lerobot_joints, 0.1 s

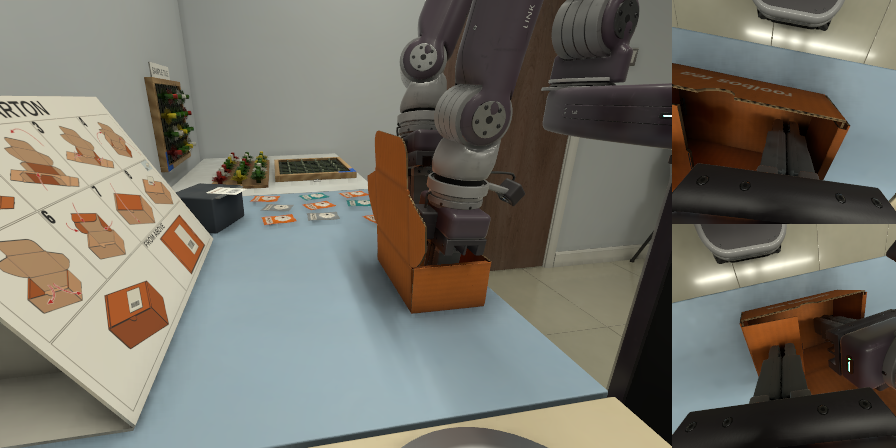R joints -14 21 54 80 38 22 -20, 431 -46 85, 7 25 -97, 1 97 25, 6. L joints -19 62 -1 108 20 7 -2, 438 47 15, 7 -7 -100, 2 100 -7, 6. Torso joints 711. Base. Camera 640 441 258, -16 -93 -34, -99 17 -2
{"right_j1.pos": -13.7, "right_j2.pos": 20.7, "right_j3.pos": 54.2, "right_j4.pos": 79.9, "right_j5.pos": 37.9, "right_j6.pos": 21.8, "right_j7.pos": -20.1, "right_grip.pos": 7, "left_j1.pos": -19.4, "left_j2.pos": 62.1, "left_j3.pos": -1.2, "left_j4.pos": 107.7, "left_j5.pos": 20.4, "left_j6.pos": 6.6, "left_j7.pos": -1.6, "left_grip.pos": 6, "t1.pos": 710.9, "forward.pos": 0.0, "left.pos": 0.0, "turn_left.pos": 0.0}

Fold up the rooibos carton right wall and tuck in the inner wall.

{"right_j1.pos": -13.8, "right_j2.pos": 20.7, "right_j3.pos": 54.2, "right_j4.pos": 79.9, "right_j5.pos": 38.0, "right_j6.pos": 21.7, "right_j7.pos": -20.1, "right_grip.pos": 9, "left_j1.pos": -19.5, "left_j2.pos": 62.9, "left_j3.pos": -0.6, "left_j4.pos": 106.7, "left_j5.pos": 22.4, "left_j6.pos": 6.3, "left_j7.pos": -3.5, "left_grip.pos": 9, "t1.pos": 710.2, "forward.pos": 0.0, "left.pos": 0.1, "turn_left.pos": 0.0}
